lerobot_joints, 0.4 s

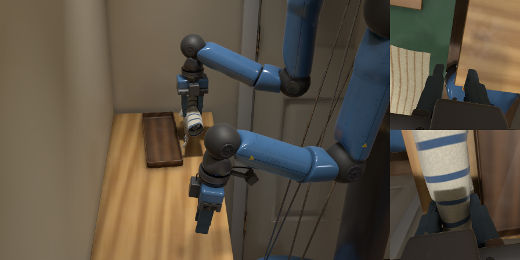R joints 27 -7 118 0 -111 -110, 350 -352 106, 0 0 -100, 99 -11 0, 38. L joints 2 2 115 3 -107 -14, 467 220 142, 17 -4 -99, -23 -97 0, 30. Torso joints 730. Base. Camera 726 1161 978, -21 -83 -52, -97 24 1
{"right_j1.pos": 26.8, "right_j2.pos": -7.1, "right_j3.pos": 118.1, "right_j4.pos": 0.1, "right_j5.pos": -110.9, "right_j6.pos": -110.4, "right_grip.pos": 40, "left_j1.pos": 2.3, "left_j2.pos": 2.0, "left_j3.pos": 114.6, "left_j4.pos": 2.9, "left_j5.pos": -107.1, "left_j6.pos": -14.4, "left_grip.pos": 32, "t1.pos": 730.4, "forward.pos": 0.0, "left.pos": 0.0, "turn_left.pos": 0.0}

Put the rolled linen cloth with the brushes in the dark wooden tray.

{"right_j1.pos": 26.8, "right_j2.pos": -7.1, "right_j3.pos": 117.3, "right_j4.pos": 0.2, "right_j5.pos": -109.9, "right_j6.pos": -110.4, "right_grip.pos": 34, "left_j1.pos": 2.3, "left_j2.pos": 2.0, "left_j3.pos": 114.6, "left_j4.pos": 2.9, "left_j5.pos": -107.1, "left_j6.pos": -14.4, "left_grip.pos": 32, "t1.pos": 730.4, "forward.pos": -0.1, "left.pos": 0.0, "turn_left.pos": 0.0}
